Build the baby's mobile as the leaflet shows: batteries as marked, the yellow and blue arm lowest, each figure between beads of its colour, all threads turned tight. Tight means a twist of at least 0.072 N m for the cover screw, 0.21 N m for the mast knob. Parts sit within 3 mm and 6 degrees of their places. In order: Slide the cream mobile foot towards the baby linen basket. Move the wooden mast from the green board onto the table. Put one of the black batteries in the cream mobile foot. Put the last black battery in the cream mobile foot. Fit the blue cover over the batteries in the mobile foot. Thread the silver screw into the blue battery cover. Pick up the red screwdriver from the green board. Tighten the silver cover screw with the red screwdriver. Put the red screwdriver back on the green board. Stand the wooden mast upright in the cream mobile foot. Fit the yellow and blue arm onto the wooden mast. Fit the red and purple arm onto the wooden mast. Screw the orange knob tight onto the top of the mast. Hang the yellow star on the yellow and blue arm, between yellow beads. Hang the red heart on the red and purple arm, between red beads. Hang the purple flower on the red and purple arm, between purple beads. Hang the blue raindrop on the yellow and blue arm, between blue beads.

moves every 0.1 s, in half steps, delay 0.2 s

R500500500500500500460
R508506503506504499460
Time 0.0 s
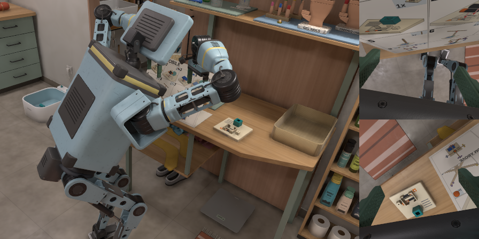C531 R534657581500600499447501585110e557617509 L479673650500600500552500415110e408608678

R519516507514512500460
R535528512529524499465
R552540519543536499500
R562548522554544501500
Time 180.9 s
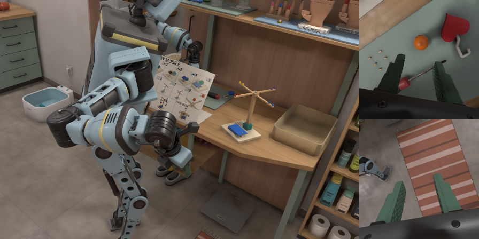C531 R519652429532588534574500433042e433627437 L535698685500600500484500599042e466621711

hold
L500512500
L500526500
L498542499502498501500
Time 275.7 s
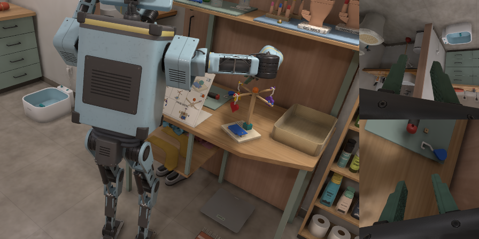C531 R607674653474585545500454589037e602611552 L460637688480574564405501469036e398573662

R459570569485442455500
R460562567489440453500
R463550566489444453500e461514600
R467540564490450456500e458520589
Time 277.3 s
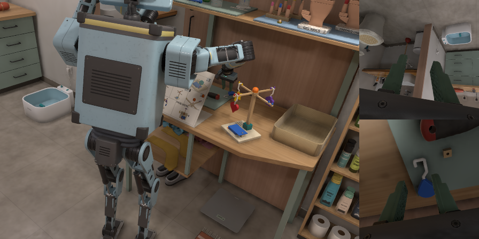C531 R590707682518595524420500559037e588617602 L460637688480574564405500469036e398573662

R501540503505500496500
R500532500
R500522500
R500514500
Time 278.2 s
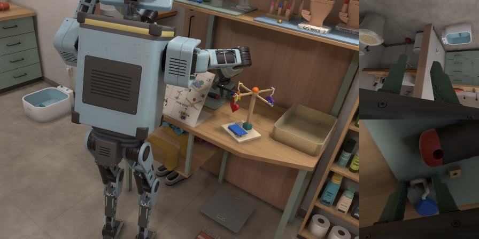C531 R590718683521594528420500560037e586624604 L460637688480574564405500469036e398573662

hold
R501502498500500500492
hold
R501502498498500499492
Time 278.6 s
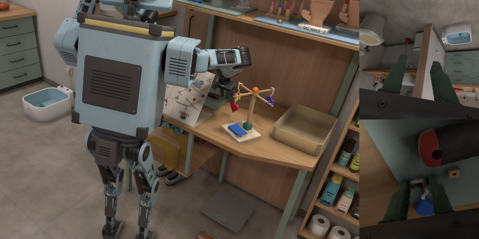C531 R590718683520594528420500560024e586624604 L460637688480574564405500469036e398573662

hold
R501500498500500500492
R501494498
R502484501
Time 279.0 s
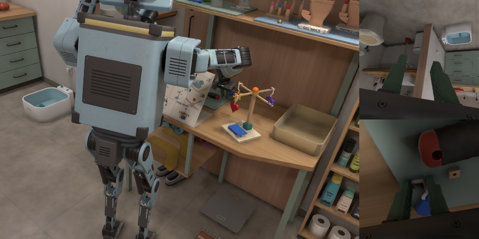C531 R590718683521594528420500560023e586624604 L460637688480574564405500469036e398573662

R502464501
R506450494499502502500e511468486
R522440483501506503500e521462471
R542440467500510504500e529466454
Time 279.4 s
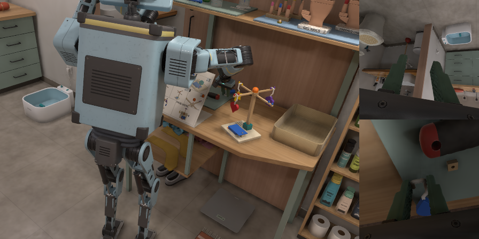C531 R591711683520594528420500560023e588620602 L460637688480574564405500469036e398573662

R564450451500514507500e537476438
R583452443504516509500e537480426
R593460438504516509500e533488424
R596458442505516510500e527492427
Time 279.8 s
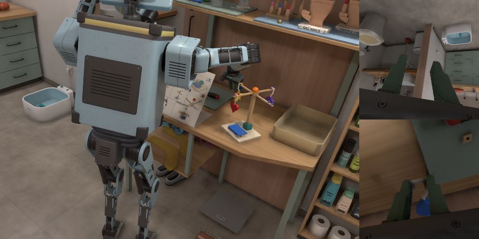C531 R604700673518595527426495567023e595614589 L460638688480574564405500469036e398573662

R596464442505518510500e522496436
R596458445507518511500
R594462441506518513500
R593460435508520514500
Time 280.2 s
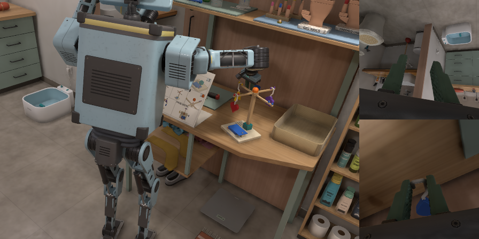C531 R624691661514595529436487576023e600612574 L460637688480574564405500469036e398573662

R587462429507524516500
R580462425505528518500
R571462417505532522500
R562462409506538525500
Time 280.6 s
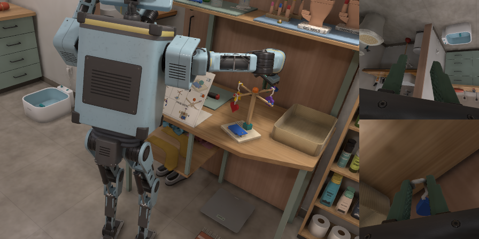C531 R643682646508595532453476585023e601613563 L460637688480574564405500469036e398573662

R547464402507544530500
R533464395506548535500
R514466391509550539500
R497468392508552543500
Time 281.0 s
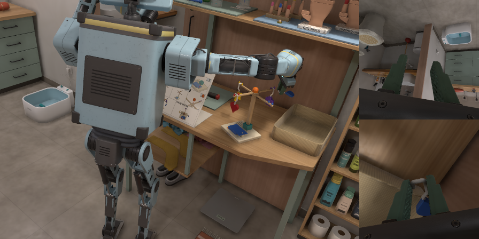C531 R654674625497594535488465593023e602614551 L460637688480574564405500469036e398573662

R482468394511554550500
R468468397514554553500e476522410
R457468402516552557500e470532405 Le498504503
R449470411519546559500e467536410
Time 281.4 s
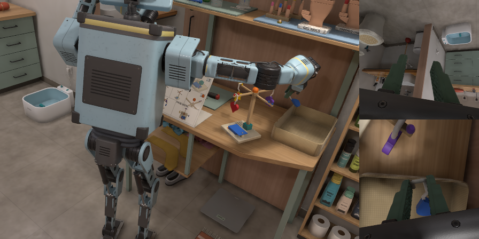C531 R651667602482586547538462584023e598617531 L460637689480574564405500469036e398573663

R445470418523542562500e459536415
R448474425526536564500e458536428
R454482431526530564500
R463480442528524560500
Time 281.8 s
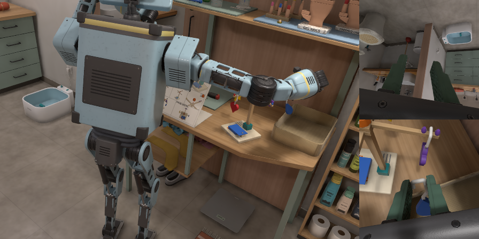C531 R640660584465564568577478560023e590624513 L460637688480574564405501469036e398573662

R474484458523516545500
R484492473517508530500
R493496489508504514500
hold
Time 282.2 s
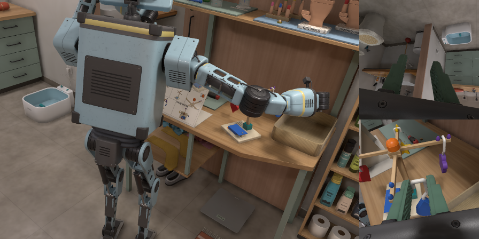C531 R635657574457539581588496548023e585629507 L460637688480574564405500469036e398573662

hold
hold
R493500503501498498500
R484500507
R474500507500498500500
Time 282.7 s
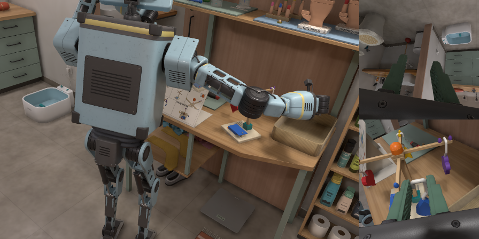C531 R634657573457536583588499547023e584630506 L460637688480574564405500469036e398573662

R468500506
R470500502500498500500
R474500496
R479502492
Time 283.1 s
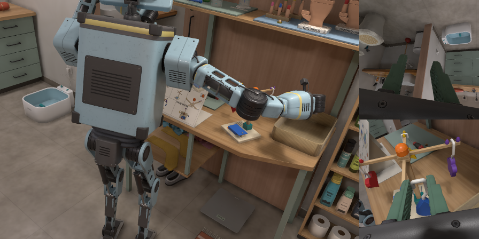C531 R628657575456536582588498548023e580631502 L460637688480574564405500469036e398573662

R483506489
R488510490
R491512492
R494514491
